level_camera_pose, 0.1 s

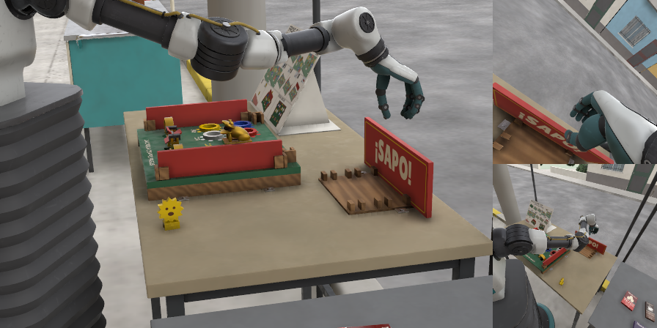R 315 417 1590, -1 100 0, 98 1 20, 26, tips 15 27 125, 21 68 125, 4 67 125, -12 68 122, -27 70 109. Base. Camera 600, -1 31 95, 100 4 0
R579604647499600500598501520026t500500500i500500500m500500500r500500500l500500500 B500500500

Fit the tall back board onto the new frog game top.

R579607647499600500598501519026
